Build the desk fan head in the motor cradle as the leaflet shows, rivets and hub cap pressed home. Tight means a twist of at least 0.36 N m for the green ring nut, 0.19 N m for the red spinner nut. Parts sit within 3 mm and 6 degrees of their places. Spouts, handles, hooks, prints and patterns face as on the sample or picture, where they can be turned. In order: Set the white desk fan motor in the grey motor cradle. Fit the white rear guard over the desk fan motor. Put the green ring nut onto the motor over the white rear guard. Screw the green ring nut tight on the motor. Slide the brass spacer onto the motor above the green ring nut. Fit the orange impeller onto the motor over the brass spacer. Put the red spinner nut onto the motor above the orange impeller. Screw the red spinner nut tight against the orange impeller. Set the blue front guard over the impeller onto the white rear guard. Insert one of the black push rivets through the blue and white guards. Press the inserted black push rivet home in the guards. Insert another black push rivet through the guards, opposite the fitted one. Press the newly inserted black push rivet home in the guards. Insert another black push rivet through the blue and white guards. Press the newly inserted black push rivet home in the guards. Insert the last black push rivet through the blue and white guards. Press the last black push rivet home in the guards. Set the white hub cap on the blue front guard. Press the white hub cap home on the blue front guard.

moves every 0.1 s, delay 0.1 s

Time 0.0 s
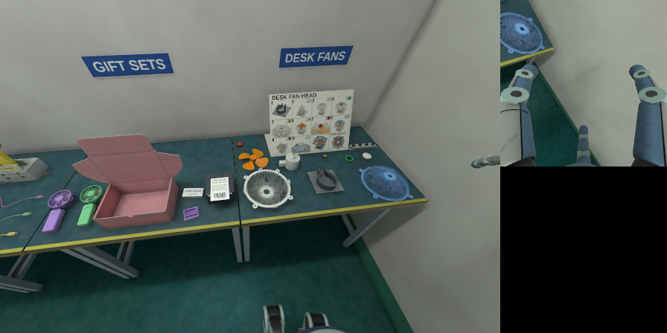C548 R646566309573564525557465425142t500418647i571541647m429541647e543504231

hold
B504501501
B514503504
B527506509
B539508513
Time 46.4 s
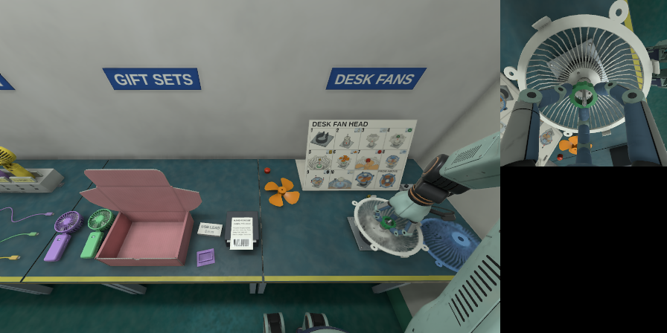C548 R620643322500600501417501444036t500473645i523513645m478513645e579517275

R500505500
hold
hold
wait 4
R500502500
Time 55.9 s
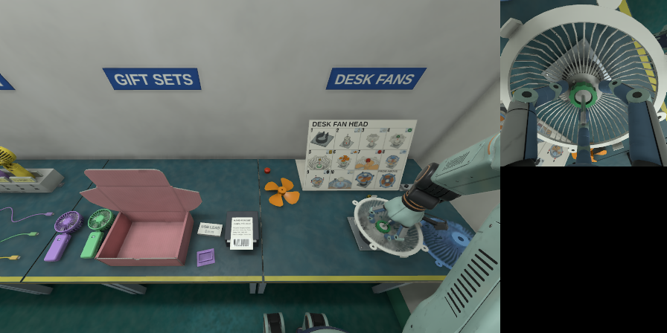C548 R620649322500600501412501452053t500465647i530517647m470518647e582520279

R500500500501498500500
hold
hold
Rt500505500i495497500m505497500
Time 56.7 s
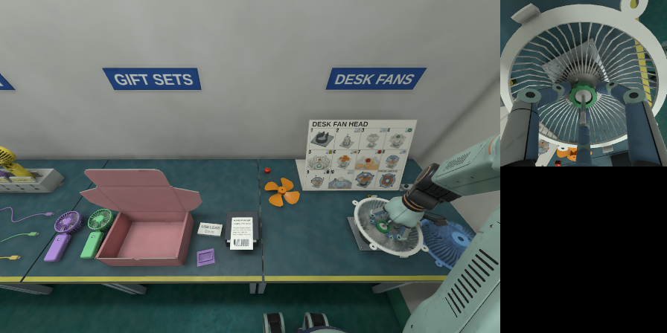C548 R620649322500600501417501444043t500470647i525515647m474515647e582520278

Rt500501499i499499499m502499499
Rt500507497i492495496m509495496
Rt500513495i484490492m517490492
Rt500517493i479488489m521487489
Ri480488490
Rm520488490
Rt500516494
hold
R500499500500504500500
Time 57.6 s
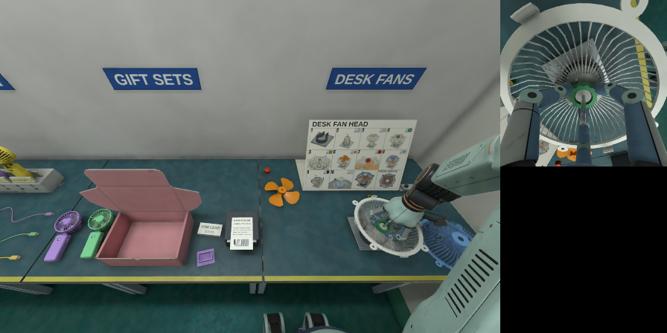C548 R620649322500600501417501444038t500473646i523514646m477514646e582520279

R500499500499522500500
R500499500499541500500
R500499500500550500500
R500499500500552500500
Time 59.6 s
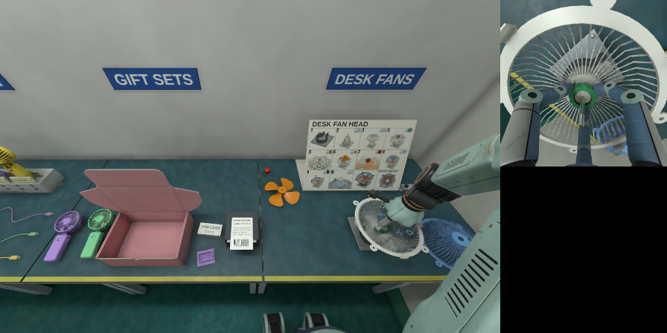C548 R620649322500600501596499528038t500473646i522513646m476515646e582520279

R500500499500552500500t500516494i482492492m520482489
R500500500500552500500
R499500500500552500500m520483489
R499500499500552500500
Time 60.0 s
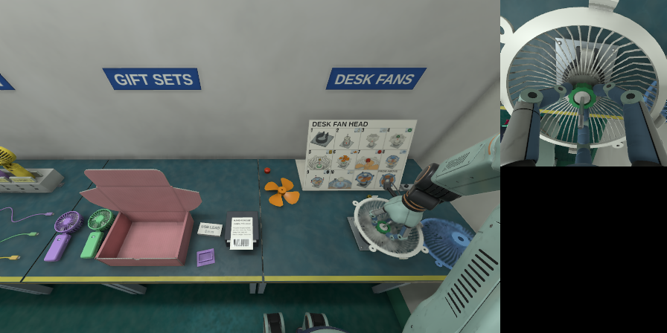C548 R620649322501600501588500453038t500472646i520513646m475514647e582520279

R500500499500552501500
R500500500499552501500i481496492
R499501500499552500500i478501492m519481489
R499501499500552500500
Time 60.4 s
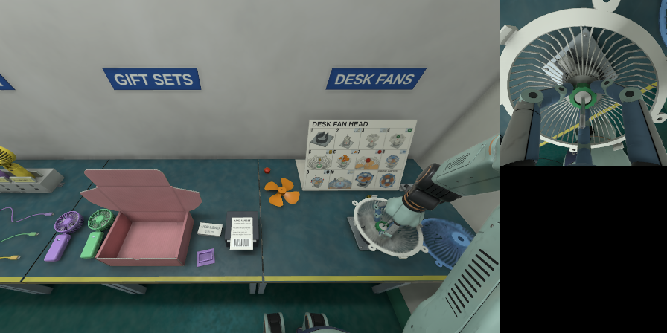C548 R621649322500600501529501404037t500473646i523508645m475515647e582520279

R499500499500553500500i479502493
R499500500499548501500
R499501500500530501500
R500501500500511500500
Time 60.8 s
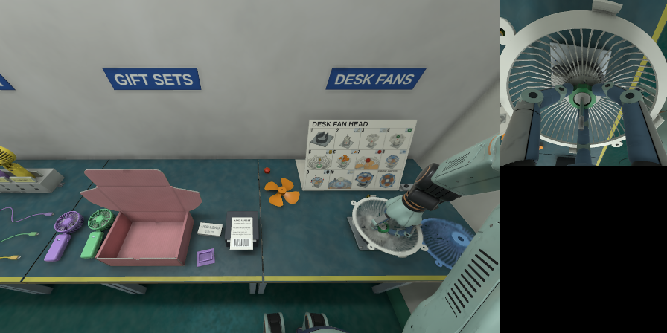C548 R620649322500600501455501411038t500474646i520511645m472514647e582520279

hold
hold
Rt500511496i488497496m518486492
Rt500504499i495500499m506495498
Rt500499500i501501500m499501500
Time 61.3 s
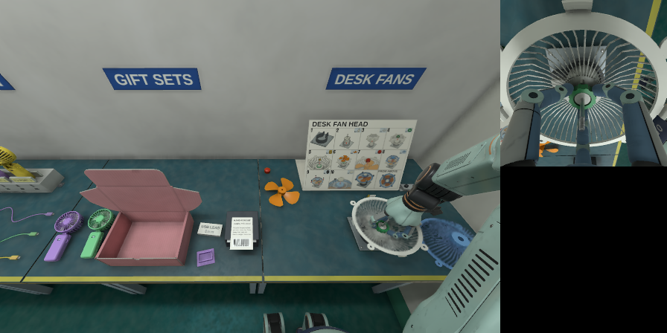C548 R621649322500600501446501416038t500474646i520512645m472514647e582520279

R499501500t500497500i502502500m497502500
Rt500495500i504503500m496502500
Rt500493500i508505500m496503499
Rt500493500i509505500m500502499
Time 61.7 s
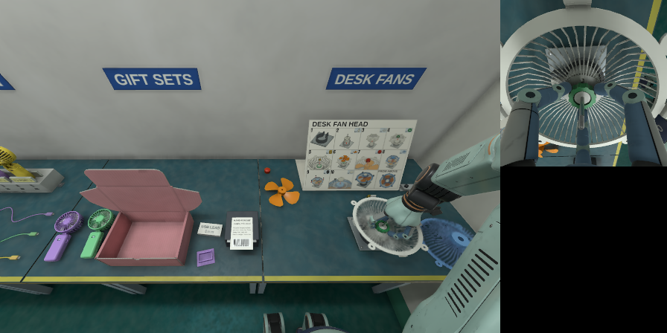C548 R620649321500600501446501416047t500469646i524514646m468516648e582520279

Rt500496500i506503501
Rt500499500i502501501
Rt500501500m501500500
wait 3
R500500500500478500500
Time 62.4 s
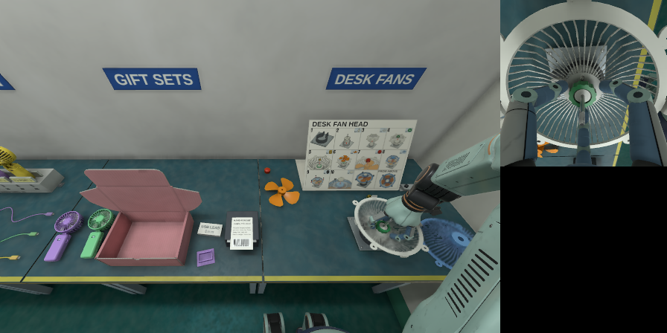C548 R620649322500600501446501416055t500465646i530518647m469518647e582520279

R500500500500457500500
R500500501500449500500
R500500501500449500500
R500500500501449500500
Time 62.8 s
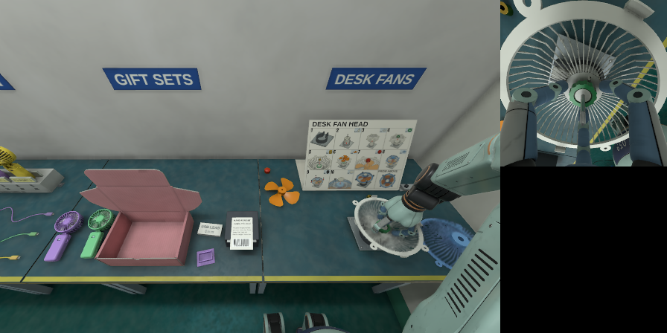C548 R620649322500600501495501400055t500465646i530518647m469518647e582521279

R500500500501449500500
R500500500500449500500
R500500500500448500500
R500500500500449500500
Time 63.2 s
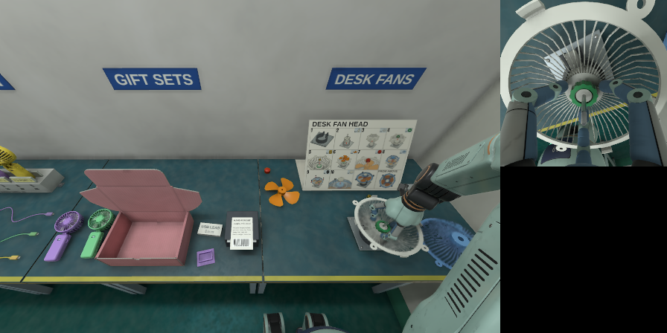C548 R620649322500600501567501426055t500465646i530518647m469518647e582520279

R501500500500449500500
R500500500500448500500
R500500500501448500500
R500499500501448500500
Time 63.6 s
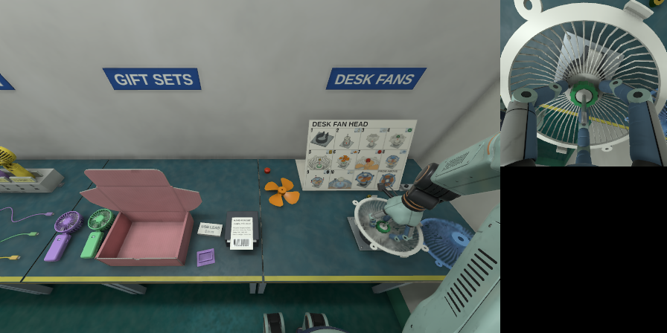C548 R620649322500600501600500494055t500465646i530518647m469518647e582521279

R500499500500449500500
R500500500500448500500
R500500500500448500500
R500500500500449500500
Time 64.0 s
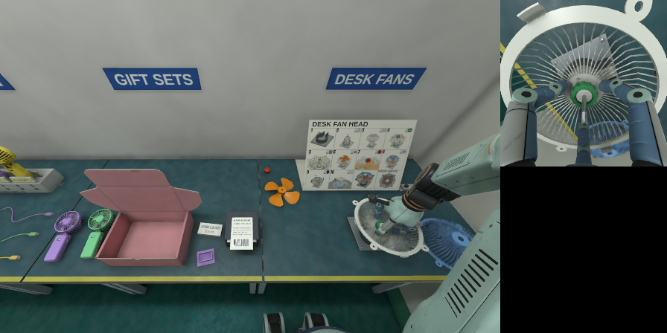C548 R620649322500600501575499567055t500465646i530518647m469518647e582520279

R500500500500449500500
R500500500500448500500
R501500501500448499500
R500500501500448499500
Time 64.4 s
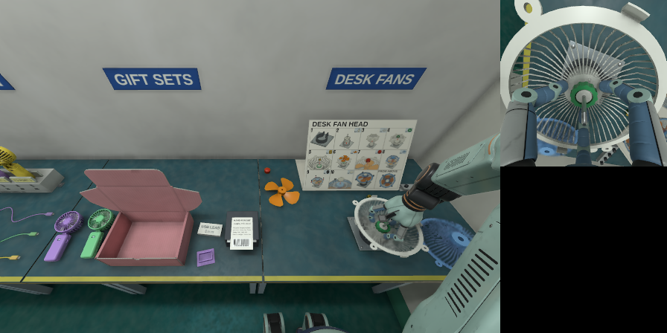C548 R620649322500600501507499600055t500465646i530518647m469518647e582520279

R500500500500448500500
R500500500500449500500
R500500500500449500500
R500500500500449500500
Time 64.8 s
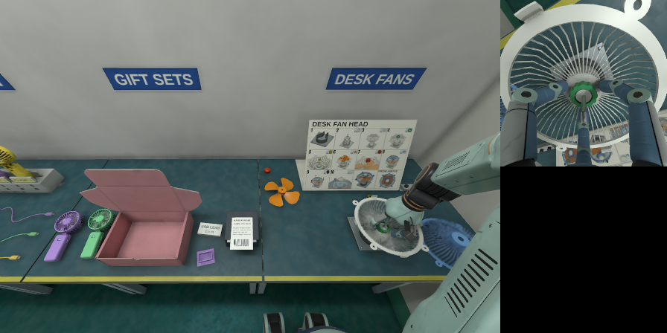C548 R621649322501600501434500575055t500465646i530518647m469518647e582520279

R500500500500449500500
R500500500500449500500
R500500500500448500500
R500500500500448500500
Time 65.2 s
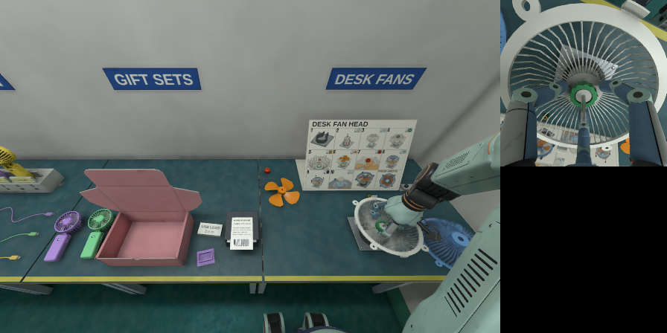C548 R621649322500600501400500507055t500465646i530518647m469518647e582520279

R500500500500452500500
R500500500500471500500
R500500500500489500500
hold
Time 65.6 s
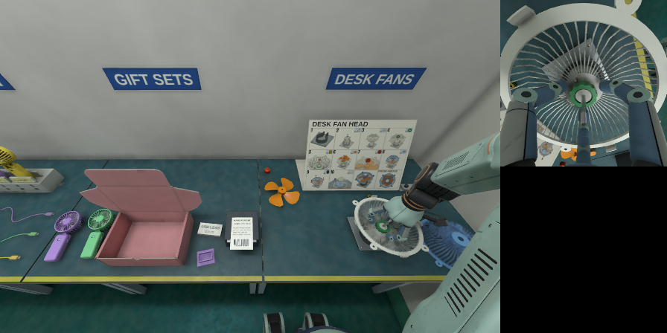C548 R621649322500600500416501446055t500465646i530518647m469518647e582521279

hold
Rt500504500i496497500m505497500
hold
Rt500504500i496497500
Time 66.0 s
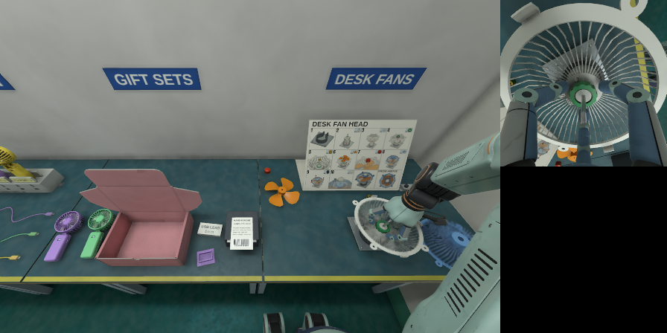C548 R621649322500600501417501444050t500467646i529517647m471517647e582521279

Rt500504500i495497500m505497500
Rt500504500m505497500
Rt500504500i495498500m505497500
Rt500502499i496498498m504498498
Rt500508497i488493495m512493495
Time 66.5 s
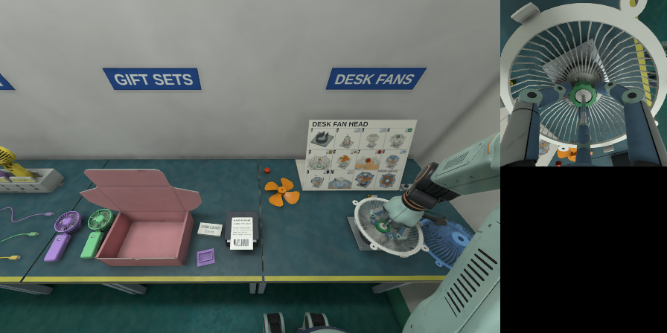C548 R621649322500600500417501444040t500472646i524514647m476514647e582520279

Rt500514494i481489490m519489490
Rt500516494i479488490m521488490
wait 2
R500499500500522500500
R500499500500544500500
R500499500500551500500
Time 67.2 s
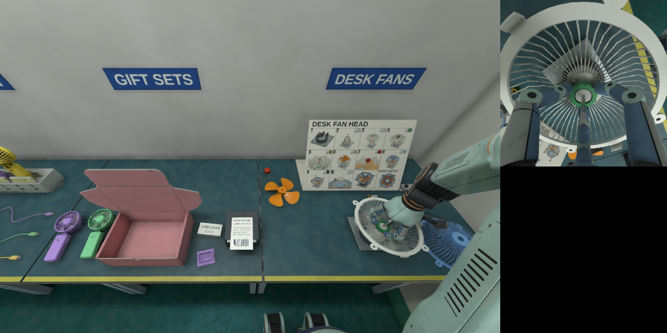C548 R620649322500600501407500464038t500472646i524513646m477513646e582521279

R500499500500552500500
R500500500500552500500
R501500500500551500500
R501499500500552500500
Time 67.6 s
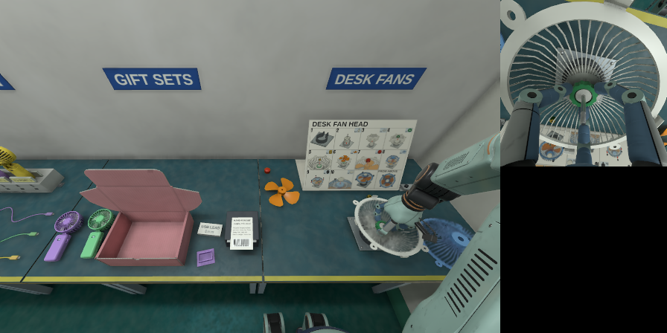C548 R620649322500600501408500540038t500473646i524513646m478514646e582521279

R500499500500551500500
R500500500500552500500
R500500500500551500500i478491490m518487490
R500500500500552500500i475496490m517485490
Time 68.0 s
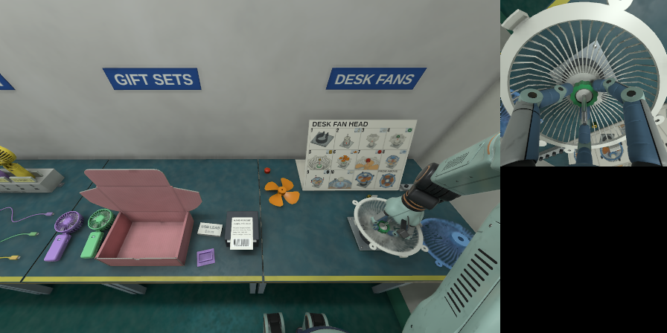C548 R621649322500600501462499593038t500473646i526508646m479515646e582521279

R500500500500552500500
R501499500500552500500
R501499500500552500500
R500500500500552500500
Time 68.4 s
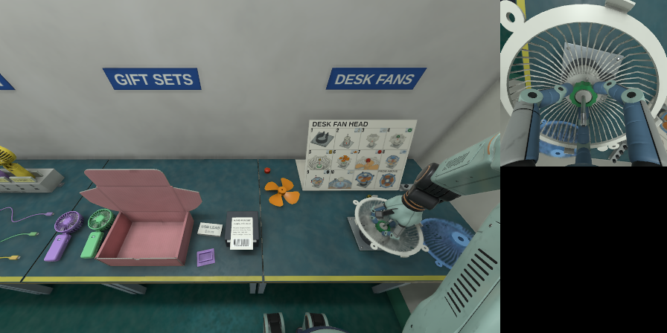C548 R621649322500600501539499592038t500473646i524511646m477515646e582521279

R500500500500552500500i477495490m518484490
R500500500500552500500
R500500500500552501500
R500500500500552501500
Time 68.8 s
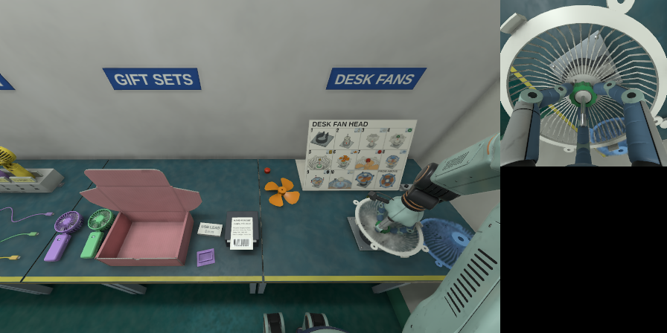C548 R621649322501600501592499538038t500473646i523512646m475513646e582520279

R500500500500551500500i479494491m521488490
R500500500500551500500
R500500500500551500500
R500500500500552500500
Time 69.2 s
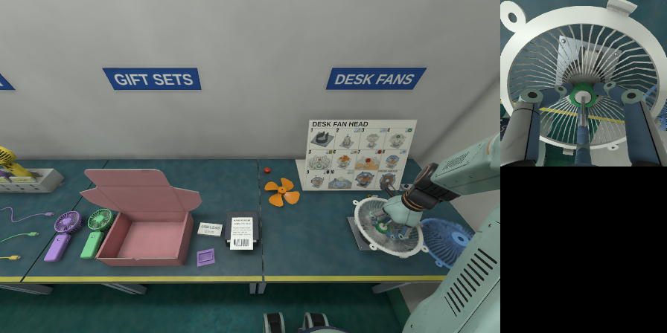C548 R621649322500600501593500462038t500473646i522513646m475513646e582521279

R500499500500552500500
R500499500500551500500
R500500500500552500500
R500500499500552500500i478497491m521485489
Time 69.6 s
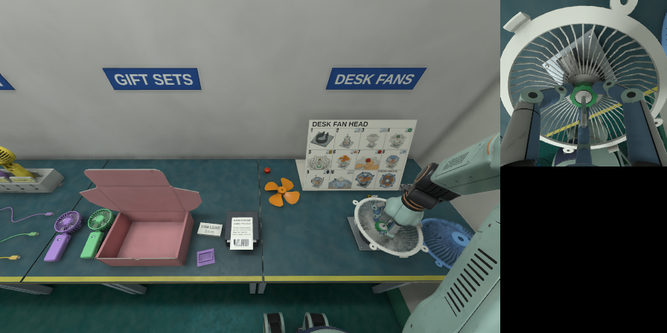C548 R621649322500600501539501408038t500474646i523511646m475514647e582521279

R500500500500552500500
R500500500500552500500m522487489
R500500500500548500500
R500499500500530500500
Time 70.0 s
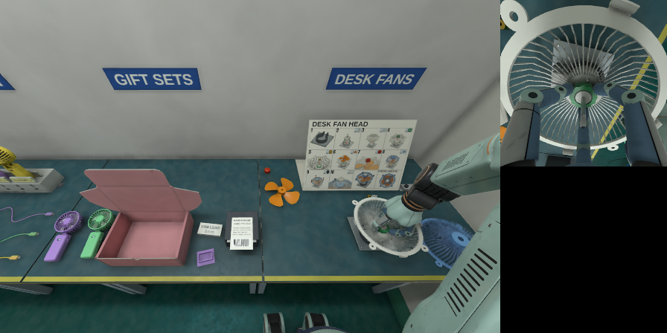C548 R621649322500600501464501407038t500474646i523512646m476516646e582521279

R500500500500511500500i479496492m519482490
Rm517480490
hold
Rt500511496i485495494m515487493
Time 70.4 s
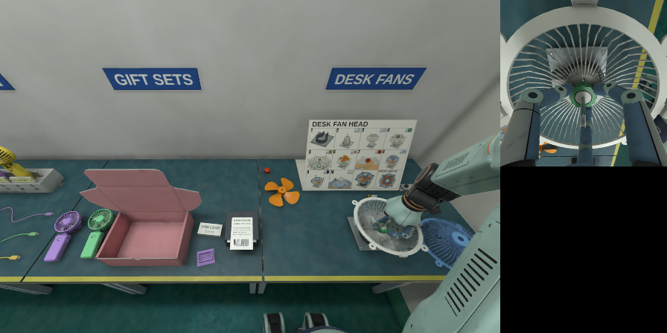C548 R621649322500600501448501414038t500473646i522513646m478518646e582521279

Rt500504498i495499498m505494498
Rt500499500i501501500m499501500
Rt500497500i502502500m497502500
Rt500495500i504503500m496502500
Rt500493500i506504500m493500500
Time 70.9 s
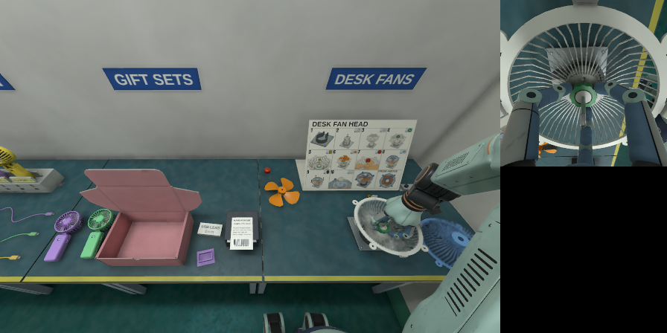C548 R621649322500600501448501415043t500471646i525514646m476520646e582521279

Rt500495500m495498500
Rm496498500
hold
Rm499499500
hold
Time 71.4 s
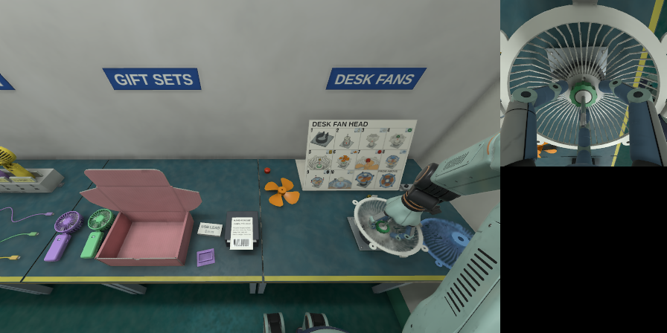C548 R621649322500600501448501415054t500465646i530517646m470518646e582521279

hold
R500500500500478500500
R500500500500456500500
R500500501500448500500
R500499501500447500500
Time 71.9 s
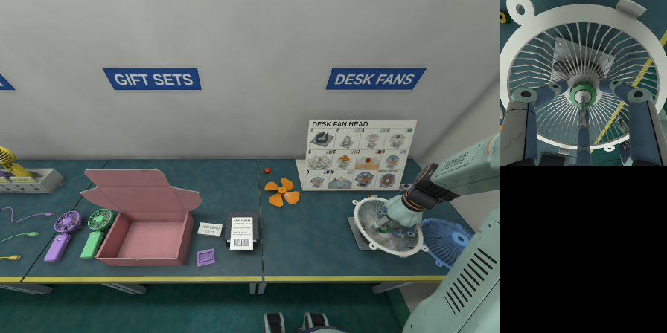C548 R621649322500600501488501401054t500465646i530517646m470518646e582521279

R500499500500447500500
R500500500501447500500
R500500500501446500500
R500500500500446500500
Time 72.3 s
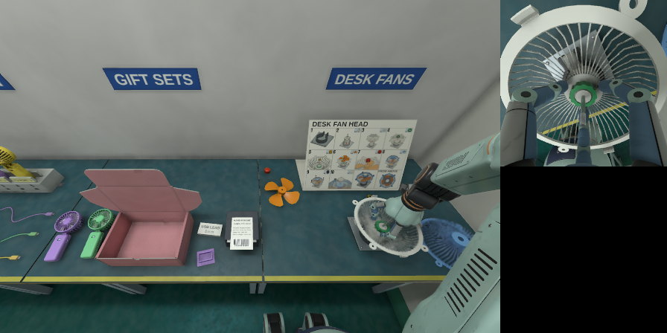C548 R621649322500600501563501422054t500465646i530517646m470518646e582521279

R500500500500447500500
R500500500500447500500
R500500499500448500500
R499500500500447500500
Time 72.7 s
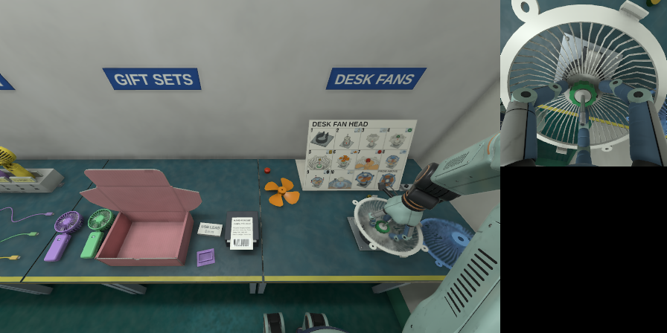C548 R621649322500600501600500492054t500465646i530517646m470518646e582521279

R500500500500447500500
R500500500500447500500
R500500500500447500500
R500500500500447500500
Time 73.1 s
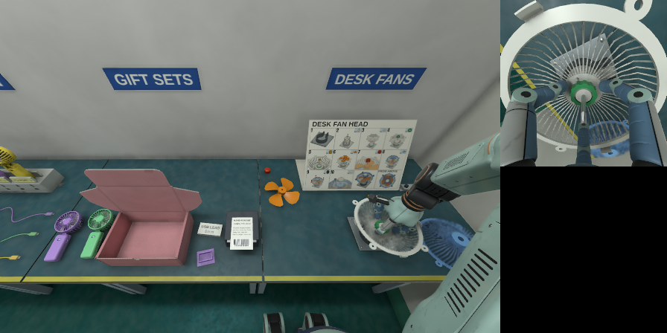C548 R620649322500600501575499566054t500465646i530517646m470518646e582520279

R500500500500447500500
R500500500500447500500
R500500500500447500500
R500500500500446500500
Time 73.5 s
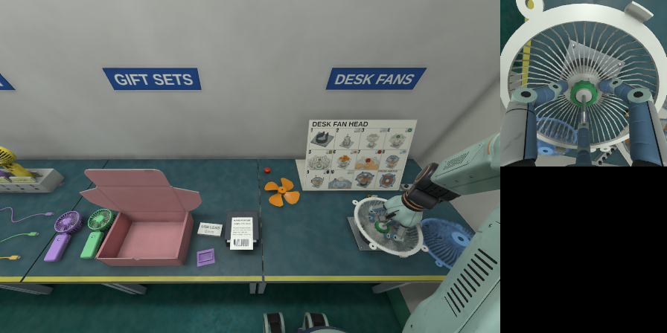C548 R620649322500600501505499600054t500465646i530517646m470518646e582521279

R500500500500447500500
R500499500500447500500
R499499500500447500500
R499500500500448500500
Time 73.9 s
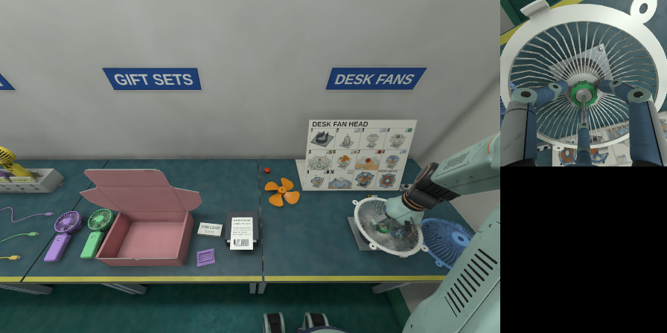C548 R620649322500600501431500572054t500465646i530517646m470518646e582520279

R500500500501448500500
R500500500501450500500
R500500500500469500500
R500500500500490500500
